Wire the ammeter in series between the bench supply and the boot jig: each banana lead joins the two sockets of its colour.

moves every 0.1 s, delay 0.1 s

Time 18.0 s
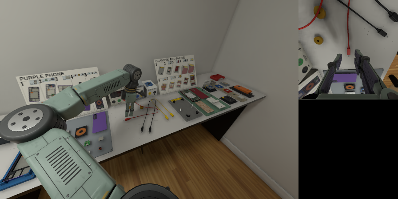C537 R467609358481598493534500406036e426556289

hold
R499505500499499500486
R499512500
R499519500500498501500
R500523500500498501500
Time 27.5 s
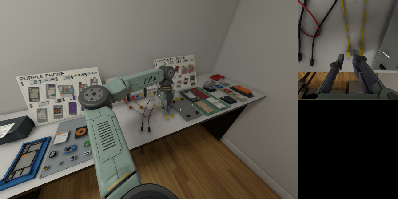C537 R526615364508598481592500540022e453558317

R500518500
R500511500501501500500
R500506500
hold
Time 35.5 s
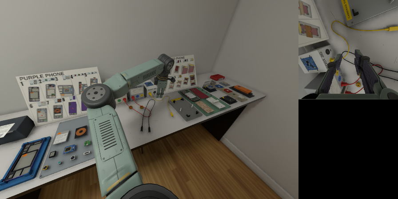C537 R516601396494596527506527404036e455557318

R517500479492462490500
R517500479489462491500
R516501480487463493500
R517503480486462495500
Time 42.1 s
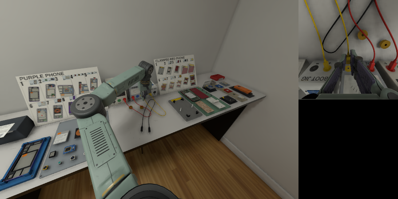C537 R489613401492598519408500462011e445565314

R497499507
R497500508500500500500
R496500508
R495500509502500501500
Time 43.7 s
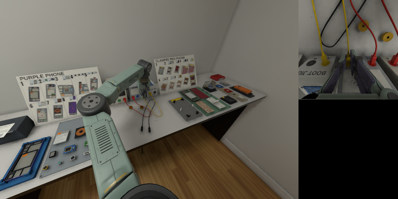C537 R487613406492598518408500461011e449565316

R501500499
hold
R501500499500500499510
R502500499500500499508
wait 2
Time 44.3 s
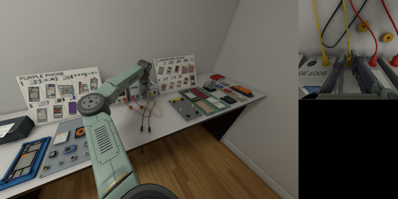C537 R487613406493598518408500462015e449565316

R499498499499499500517
R499488498500496500500
R500476497501491499500
R501469492501478496500
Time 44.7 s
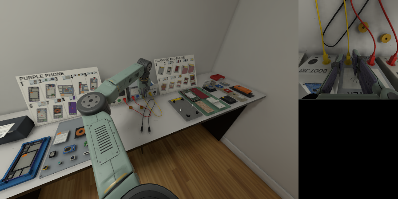C537 R487609405492598518409501458027e449564316

R502470486502466493500e495488492
R501478477505461492500e483492485
R500488468508459491500
R500495463508459491500
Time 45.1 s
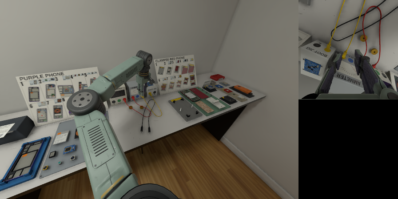C537 R488599398493598520440512421036e446559313

R500499463508460490500
R500501462506459489500
R500501462503460488500
R501500462499460488500
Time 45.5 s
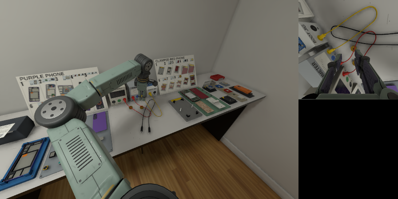C537 R488598382493596527497526404036e434558301

R500500462495459489500
R500501462491460490500
R500501463488460491500
R501502463485460493500
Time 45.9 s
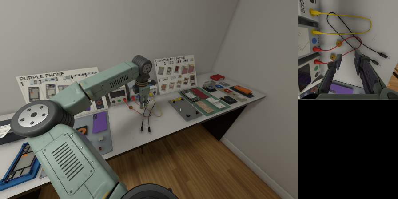C537 R488598366495599516554516418036e429556293

R500504464484461496500
R500509466484462498500
R501513469485463500500
R501515474488467502500
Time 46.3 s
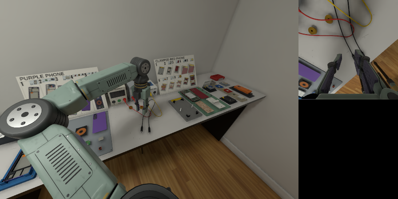C537 R488601351498600492591498459036e428552290

R500516480491472503500
R500515485494479502500
R500513489496485502500
R500508494498492501500
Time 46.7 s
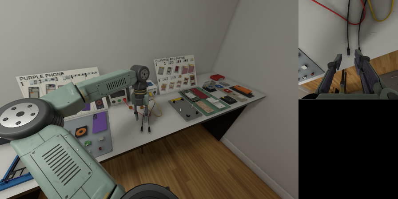C537 R488607343500598480600499496036e428550288

R500504498500497500500
R500502499
hold
hold
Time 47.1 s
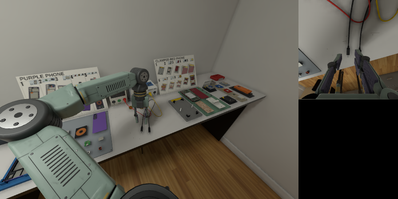C537 R488609342501598480600500501036e427551287

hold
R500505500500501500486
R500511500
R500519499499502501500
R500523499499503501500
R500522499500503500500
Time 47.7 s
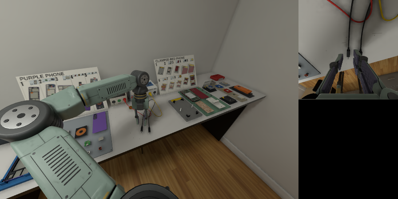C537 R488614342500598479600500499025e427553288

R500517499
R500511500
R501506500
R500502500
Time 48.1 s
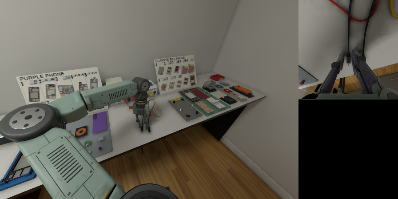C537 R488621341499598479600500497022e426556289

hold
R500501500500500500478
hold
hold
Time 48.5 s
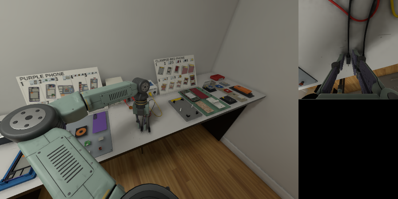C537 R488621341499598479600500497021e426556289

hold
hold
hold
hold
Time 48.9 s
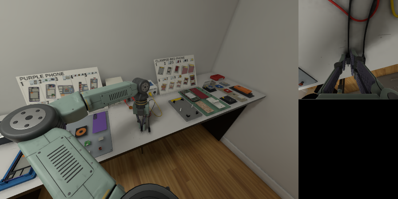C537 R488622341499598479600500497011e426556289

hold
R501489502501506499500
R502476505502513498500
R503466508506524497500
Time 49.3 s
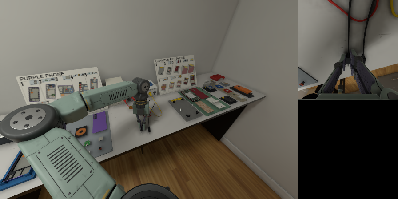C537 R488620342499598480600500493011e426556289

R505464512509533497500
R510470520512537498500
R515479530514538500500
R519489536515539502500
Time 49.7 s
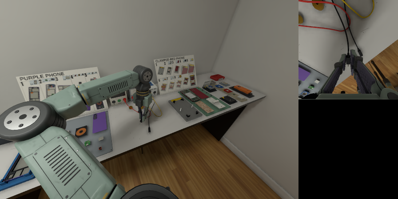C537 R490607346497599490591499458011e427553290

R519496537514538504500
R520500539513539506500
R520501540511539507500
R520502540508539509500
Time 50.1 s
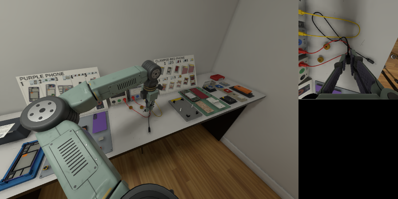C537 R498603361494599513554514417011e432555298

R520502541505539510500
R521502540500539510500
R521502540496539510500
R520503539494539510500
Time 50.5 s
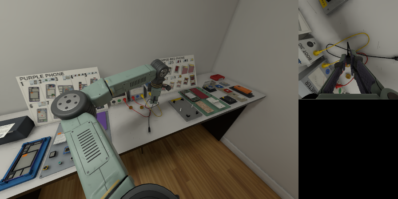C537 R507603380493597525490524404011e442557308

R520504539493540509500
R516509539493539508500
R512515538494538508500
R505518531497533507500
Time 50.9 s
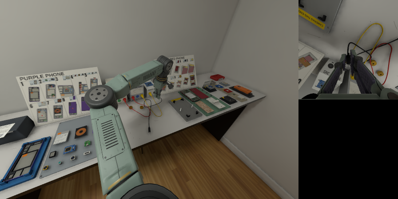C537 R516605397493598518436510424011e459559321

R501519526498529506500
R497514521500520504500
R495509518501512502500
R496504512501506501500
